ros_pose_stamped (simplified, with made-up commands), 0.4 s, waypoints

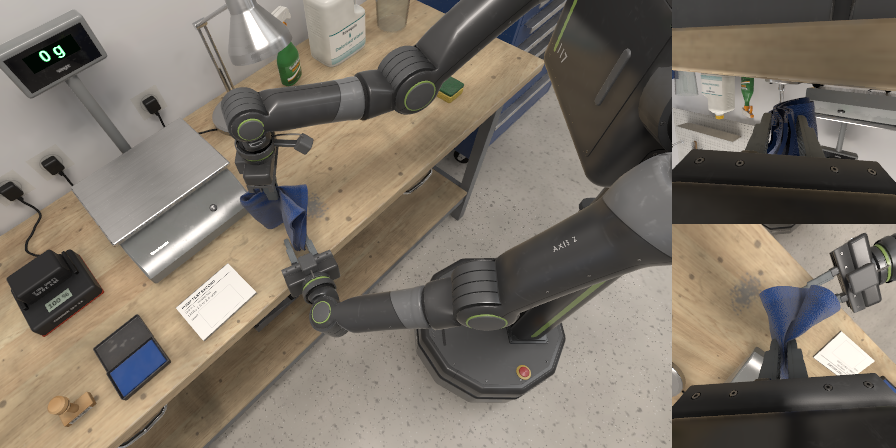R 635 -1 1086, 0 0 -100, -2 100 0, 8. L 604 43 952, 42 -89 -17, 91 42 0, 31. Camera 444 473 1743, 8 -51 -85, -100 -2 -8
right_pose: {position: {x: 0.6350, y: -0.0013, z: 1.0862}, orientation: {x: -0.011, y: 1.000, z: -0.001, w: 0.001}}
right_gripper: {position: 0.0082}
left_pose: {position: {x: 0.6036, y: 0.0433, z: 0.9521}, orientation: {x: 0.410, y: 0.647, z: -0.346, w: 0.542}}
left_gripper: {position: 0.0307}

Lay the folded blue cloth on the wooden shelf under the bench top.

right_pose: {position: {x: 0.6352, y: -0.0012, z: 1.0860}, orientation: {x: -0.014, y: 1.000, z: -0.001, w: 0.001}}
right_gripper: {position: 0.0043}
left_pose: {position: {x: 0.6009, y: 0.0426, z: 0.9525}, orientation: {x: 0.410, y: 0.647, z: -0.346, w: 0.542}}
left_gripper: {position: 0.0168}
